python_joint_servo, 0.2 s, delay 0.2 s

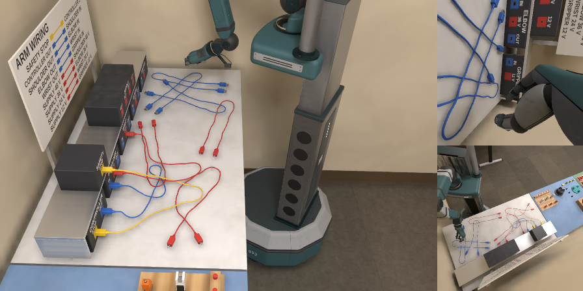R joints -8 61 136 -74 -61, 484 35 912, 58 -45 -68, 62 79 0, 16, tips 15 25 124, 15 69 126, 7 43 74. Torso joints 798. Base. Camera -400 1348 1814, 37 -65 -66, -86 -50 1
arm.servo_j([-0.134, 1.060, 2.381, -1.296, -1.064])
arm.gripper.move(0.016)
arm.move_thumb(0.015, 0.025, 0.124)
arm.move_index(0.015, 0.069, 0.126)
arm.move_middle(0.007, 0.043, 0.074)
torso.move(0.798)
base.move(0.000, 0.000, 0.000)

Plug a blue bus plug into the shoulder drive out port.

arm.servo_j([-0.175, 1.069, 2.286, -1.194, -1.040])
arm.gripper.move(0.017)
arm.move_thumb(0.015, 0.024, 0.125)
arm.move_middle(0.006, 0.043, 0.075)
base.move(0.000, 0.000, 0.001)
